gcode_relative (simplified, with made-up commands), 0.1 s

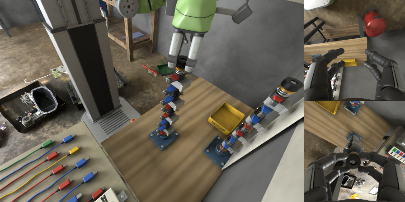R 549 7 1093, 0 0 -100, 51 -86 0, 23, tips 18 -21 130, 18 18 129, -18 16 129, -18 -18 130. L 293 438 939, 44 -10 -89, 21 98 0, 50, tips 19 33 147, 18 -33 147, -18 -33 147, -18 33 147. Base. Camera 708 -250 1285, -46 48 -75, 68 74 5

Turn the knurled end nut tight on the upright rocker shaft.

T1 G91 G1 X0.7 Y0.2 Z0.4 A0.0 B0.0 C12.3 S26.2
T1 M100 (middle) 0.0 1.9 0.5
T2 G91 G1 X0.0 Y0.0 Z0.0 A0.0 B0.0 C0.0 S49.7
